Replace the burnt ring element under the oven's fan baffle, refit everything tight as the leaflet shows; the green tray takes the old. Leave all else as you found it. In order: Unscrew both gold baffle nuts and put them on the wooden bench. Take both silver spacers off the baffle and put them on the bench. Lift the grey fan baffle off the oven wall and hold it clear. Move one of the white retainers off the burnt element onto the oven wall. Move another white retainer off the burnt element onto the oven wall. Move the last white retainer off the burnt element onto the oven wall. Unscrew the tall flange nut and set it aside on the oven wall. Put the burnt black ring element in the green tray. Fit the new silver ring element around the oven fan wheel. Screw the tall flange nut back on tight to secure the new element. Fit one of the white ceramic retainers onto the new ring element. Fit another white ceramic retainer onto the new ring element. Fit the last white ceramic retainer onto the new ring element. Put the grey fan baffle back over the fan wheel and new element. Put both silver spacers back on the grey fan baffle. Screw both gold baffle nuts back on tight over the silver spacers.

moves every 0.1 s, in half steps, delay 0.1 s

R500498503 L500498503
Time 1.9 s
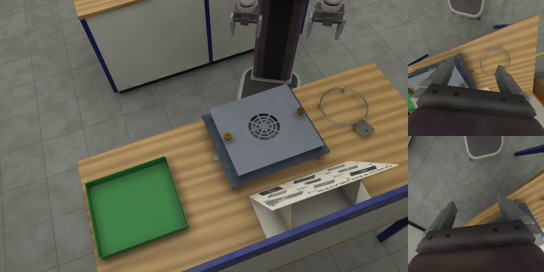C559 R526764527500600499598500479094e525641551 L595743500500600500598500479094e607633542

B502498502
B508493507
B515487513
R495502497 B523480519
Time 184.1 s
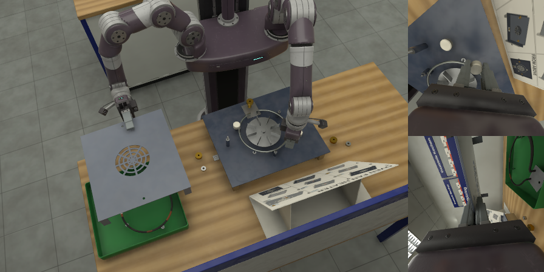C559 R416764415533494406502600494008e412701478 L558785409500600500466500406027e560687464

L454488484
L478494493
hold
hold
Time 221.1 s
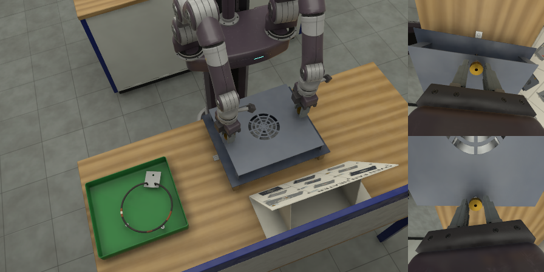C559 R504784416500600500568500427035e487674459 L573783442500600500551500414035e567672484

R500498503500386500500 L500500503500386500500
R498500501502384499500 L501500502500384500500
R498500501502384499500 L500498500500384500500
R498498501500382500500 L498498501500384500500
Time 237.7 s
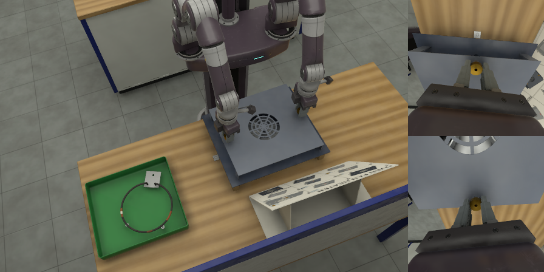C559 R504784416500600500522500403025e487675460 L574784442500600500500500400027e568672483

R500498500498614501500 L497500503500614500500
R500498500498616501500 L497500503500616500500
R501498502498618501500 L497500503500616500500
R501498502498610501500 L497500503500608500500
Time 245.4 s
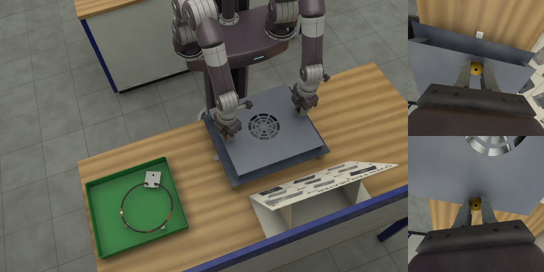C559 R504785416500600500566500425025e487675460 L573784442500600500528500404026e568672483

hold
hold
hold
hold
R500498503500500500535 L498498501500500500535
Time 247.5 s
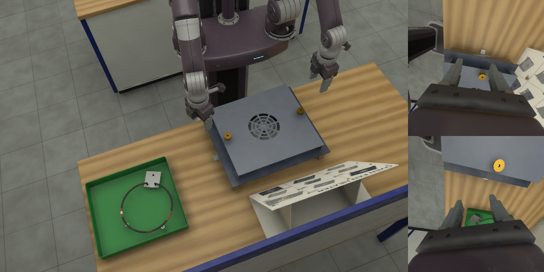C559 R480764419501600500567499425060e473663474 L589764460500600500536500407060e570659506

hold
R500500503
hold
hold
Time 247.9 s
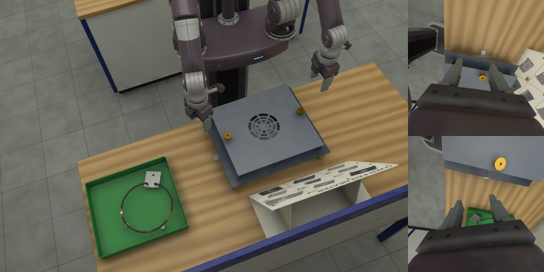C559 R480764419500600500567500425060e473663473 L590764460500600500536500407060e570659506

hold
hold
hold
hold
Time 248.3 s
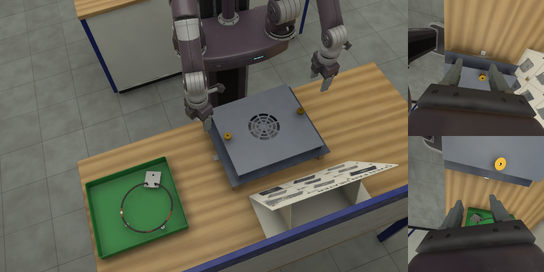C559 R480764419500600500567500425060e473663473 L590764460500600500536500407060e570659506

hold
hold
hold
hold
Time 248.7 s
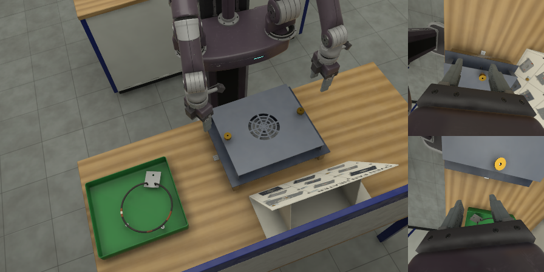C559 R480764419500600500567500425060e473663473 L590764460500600500536500407060e570659506

done
